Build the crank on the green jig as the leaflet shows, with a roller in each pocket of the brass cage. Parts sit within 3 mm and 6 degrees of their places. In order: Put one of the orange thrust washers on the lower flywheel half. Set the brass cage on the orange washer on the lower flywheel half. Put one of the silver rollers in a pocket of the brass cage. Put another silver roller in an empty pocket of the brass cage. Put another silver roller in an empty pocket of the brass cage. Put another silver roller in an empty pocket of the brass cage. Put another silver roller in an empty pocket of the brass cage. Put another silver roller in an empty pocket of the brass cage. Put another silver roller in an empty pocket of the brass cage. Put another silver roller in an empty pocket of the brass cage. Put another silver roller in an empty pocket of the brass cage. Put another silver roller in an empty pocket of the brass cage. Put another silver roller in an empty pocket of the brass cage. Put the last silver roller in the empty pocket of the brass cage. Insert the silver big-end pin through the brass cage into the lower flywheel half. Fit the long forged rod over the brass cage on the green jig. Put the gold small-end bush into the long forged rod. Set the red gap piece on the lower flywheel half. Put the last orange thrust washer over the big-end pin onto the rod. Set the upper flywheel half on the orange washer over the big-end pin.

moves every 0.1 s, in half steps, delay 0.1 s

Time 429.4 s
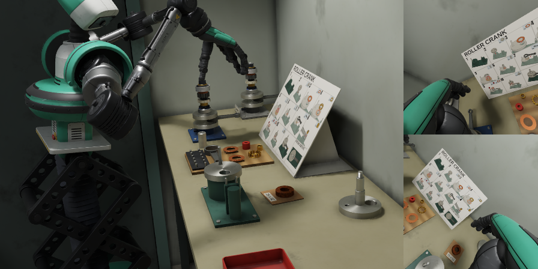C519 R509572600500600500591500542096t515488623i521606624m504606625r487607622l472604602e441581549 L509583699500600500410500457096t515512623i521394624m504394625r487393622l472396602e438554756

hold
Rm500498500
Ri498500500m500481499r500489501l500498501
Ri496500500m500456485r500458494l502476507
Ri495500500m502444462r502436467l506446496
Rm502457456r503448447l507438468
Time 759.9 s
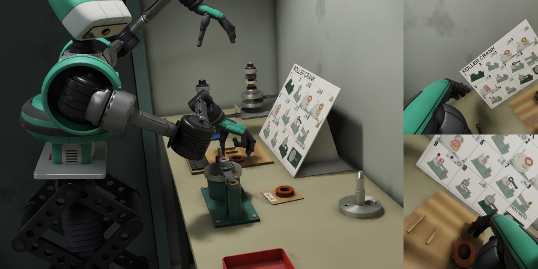C519 R519653659502600500599498514070t515502625i524587626m506587625r490540566l478540559e487606569 L509567704500600500401500486096t515512623i521394624m504394625r487393622l472396602e425564740

Rt500501499
Rt500502500
Rt500501500
Rt500505501i500497500m500498500r500500499l501500499
Rt500501500i500500499m500501500r499500500l501500500
Rt500502500i500499500m500499500r499500500
R500502500t500499499i500502500m500501500r500500501
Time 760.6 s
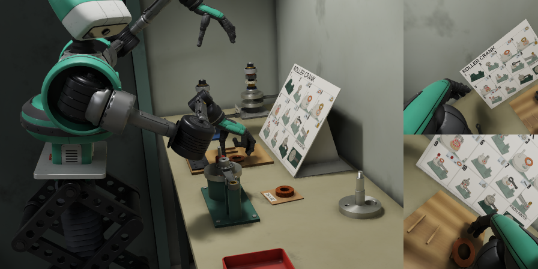C519 R519653659502600500599498514066t515506625i524586625m506587625r490540566l479539559e487606569 L509567704500600500401500486096t515512623i521394624m504394625r487393622l472396602e425565740

R500506500t500500499
R500510500
R500512500
R499512498
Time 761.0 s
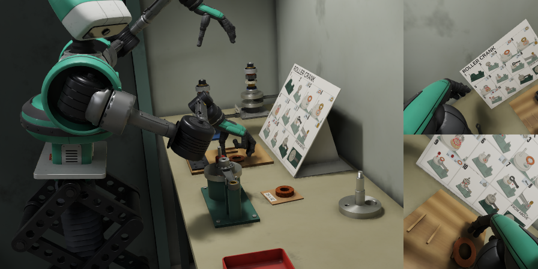C519 R520655659502600500599498514066t515506624i524587625m506587625r490540566l479539560e486607569 L509567704500600500401500486096t515512623i521394624m504394625r487393622l472396602e425565740

R499512498
R500512500
R500510500
R500500500t500501501
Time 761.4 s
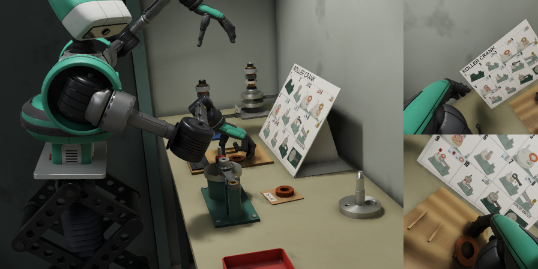C519 R519657659502600500599498514066t515506624i524587625m506587625r490540566l479539560e486608569 L509567704500600500401500486096t515512623i521394624m504394625r487393622l472396602e425564740

hold
hold
R500500500
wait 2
Rt500499500
Rt500503500i500495500m500495500
hold
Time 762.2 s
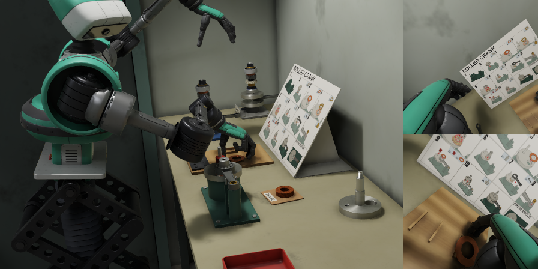C519 R519657659501600500599499514065t515506625i524587625m506586625r490540566l479539560e486608569 L509567704500600500401500486096t515512623i521394624m504394625r487393622l472396602e425565740

Rm500495500
R500500500t500504500i500495500m500495500
Ri500495500m500495500
Ri500495500m500495500
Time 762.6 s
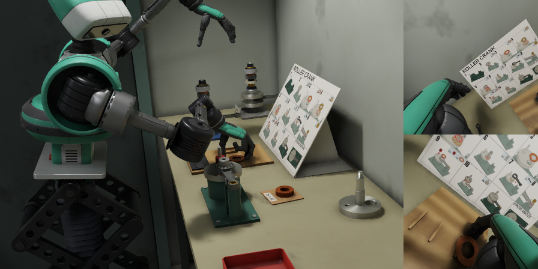C519 R519657659501600500599499514057t515508625i524580625m506580625r490540566l479539560e486608569 L509567704500600500401500486096t515512623i521394624m504394625r487393622l472396602e425565740

Rt500504500i500495500m500495500
Ri500495500m500495500
Rt500505500i500495500m500495500
Ri500495500m500495500
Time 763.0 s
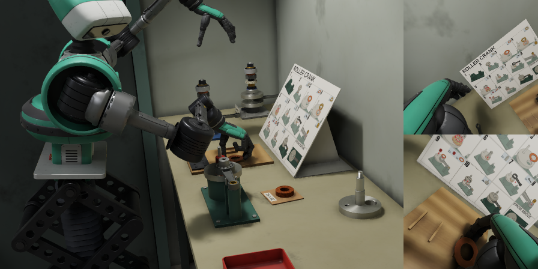C519 R519657659501600500599499514050t515509625i524574626m506574626r490540566l479539560e486608569 L509567704500600500401500486096t515512623i521394624m504394625r487393622l472396602e425565740

Rt501500500i500494500m500499500
Rt501504500i500499500m500498500r500500499
Rt501509499i500498499m500497498r500500497l500500498
hold
Rt500510499i499496499m500496498r500500497l500500497
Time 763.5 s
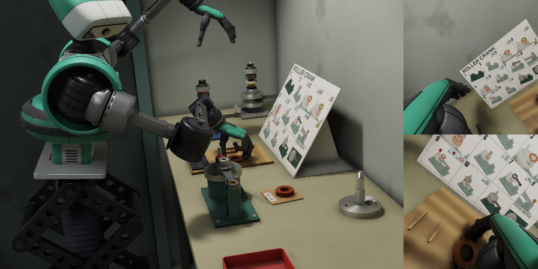C519 R519657659502600500599498514048t515510624i524573625m506573625r490540565l479539559e486608569 L509567704500600500401500486096t515512623i521394624m504394625r487393622l472396602e425565740

Rm500495499r500500497
Rr500500497l501500498
Rr500500497l501501498
hold
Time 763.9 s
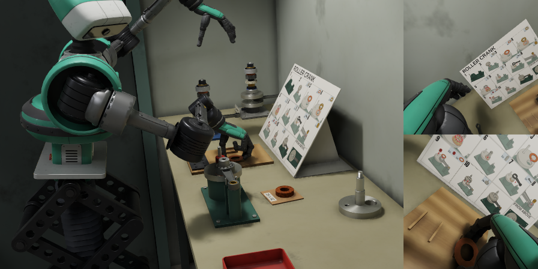C519 R519657659502600500599498514048t515510624i523572625m506573625r490540561l479540555e486608569 L509567704500600500401500486096t515512623i521394624m504394625r487393622l472396602e425564740

R499496498r500501497l500500498
R499482496
R497464487500498500500l500500498
R495448468500490500500
R491440446500480500500r499501499l500501499
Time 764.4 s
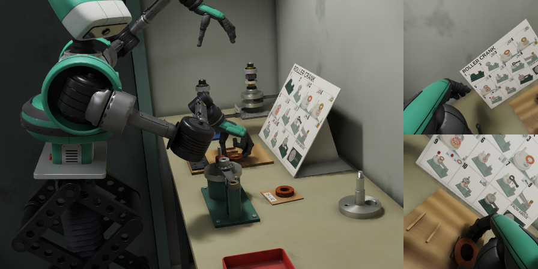C519 R519652657502600500599498515048t515510624i523572625m506573625r490541558l479540553e487606566 L509567705500600500401500486096t515512623i521394624m504394625r487393622l472396602e425565740

R489432430500472500500
R486432420500468500500e508468397
R485432415500468500500e501462390
R485434413500468503500
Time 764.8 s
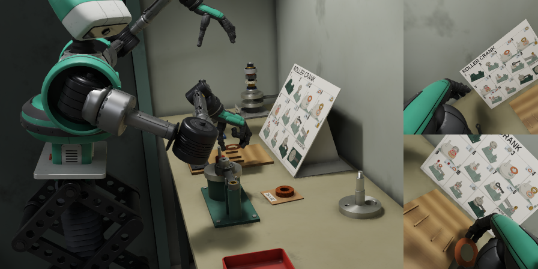C519 R517639643502600501594497534048t515510624i523572625m506573625r490542558l478541552e489600546 L509567704500600500401500486096t515512623i521394624m504394625r487393622l472396602e425565740

R484436411500466503500
R484440408498466501500
R485442405498466501500
R485446405498466501500
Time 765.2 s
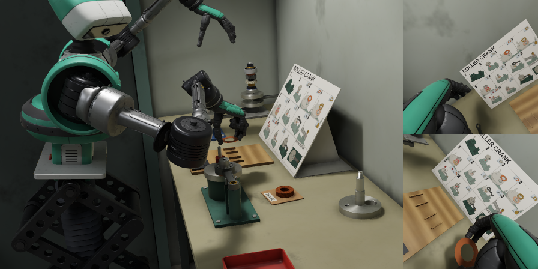C519 R514627625502600501584498554048t515510624i523572625m506573625r490542558l478541552e483593524 L509567704500600500401500486096t515512623i521394624m504394625r487393622l472396602e425565740

R485452403501466502500
R482460400501468502500
R482474395500468503500
R482494400498468501500
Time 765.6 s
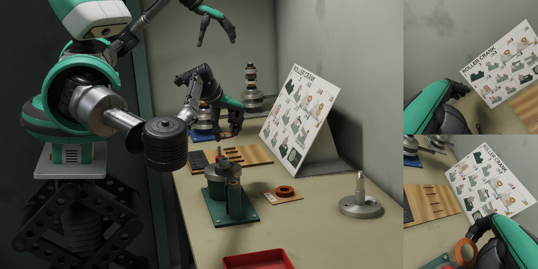C519 R510618605502600502570498572048t515510624i523572625m506573625r490542558l478541552e467585504 L509567704500600500401500486096t515512623i521394624m504394625r487393622l472396602e425565740

R488524416500470500500
R490548439501474502500
R496554465500484503500
R499544486
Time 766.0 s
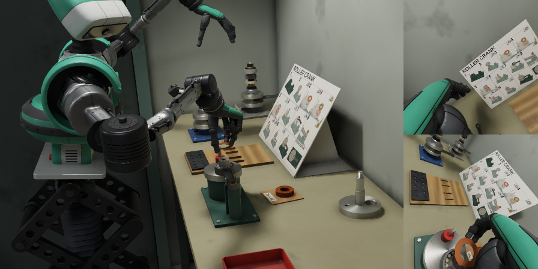C519 R508623590501600502554498584048t515510624i523572625m506573625r490542558l478541552e453581494 L509567704500600500401500486096t515512623i521394624m504394625r487393622l472396602e425565740

R500524497500498500500
hold
Rt499508500
hold
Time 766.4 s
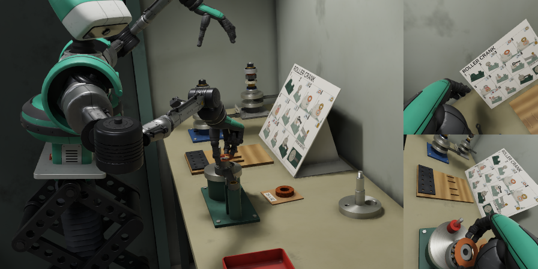C519 R508628589501600502553498585048t515510624i523572625m506573625r490542558l478541552e453581494 L509567704500600500401500486096t515512623i521394624m504394625r487393622l472396602e425564740

hold
hold
hold
R498500501
R497502502
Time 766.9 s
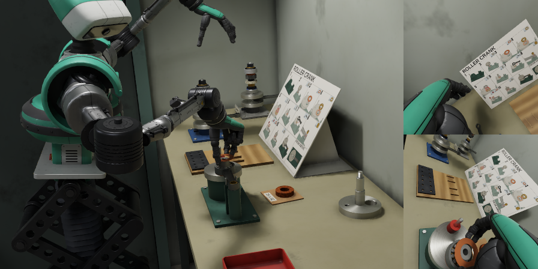C519 R508628589501600501553498585048t514510624i523572625m506573625r490542558l478541552e453581494 L509567704500600500401500486096t515512623i521394624m504394625r487393622l472396602e425564740

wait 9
R498500501
hold
R500502500
R500502500t501509500
